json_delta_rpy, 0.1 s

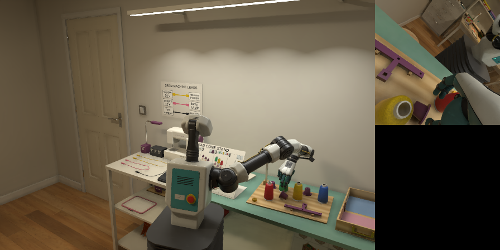R 454 -458 108, 7 12 -99, -94 34 -3, 46, tips 15 17 124, 24 77 125, 6 78 125, -10 40 66, -21 39 60. Base. Camera -1258 -454 912, 91 33 -26, 33 -94 -2

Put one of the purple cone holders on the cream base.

{"arm": {"position": {"x": 0.0, "y": 1.2, "z": -9.8}, "rotation": {"roll": -0.4, "pitch": 0.0, "yaw": -1.3}, "grip": 0.48}}
